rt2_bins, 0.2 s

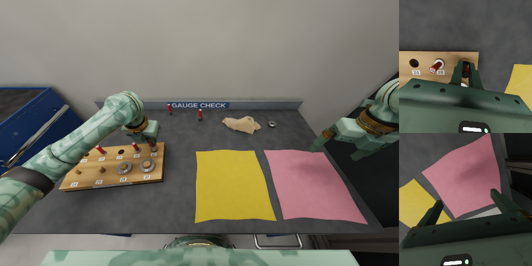R 379 -432 980, -1 -1 -100, -26 -97 1, 110. L 479 196 909, 20 -2 -98, -10 -99 0, 15. Base. Head 0 50. Camera 153 0 1345, 64 0 -77, 0 -100 0

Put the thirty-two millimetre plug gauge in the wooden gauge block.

0 128 128 128 128 128 128 0 128 128 126 128 128 128 255 128 128 128 128 128
